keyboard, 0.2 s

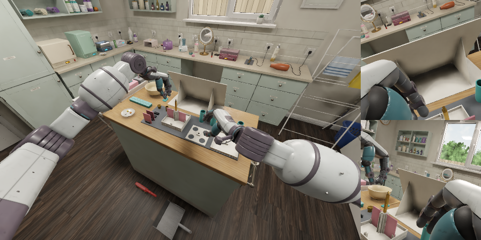R 125 445 437, -37 83 43, 7 -43 90, 50, tips 22 23 153, 30 93 155, 6 94 154. L -83 420 669, 24 97 -11, -44 1 -90, 11, tips 21 -43 153, 30 -74 155, 6 -74 154. Base. Head 0 43. Camera 648, 0 68 73, 100 0 0

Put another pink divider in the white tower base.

L> a39 f27 w8 k3 l5
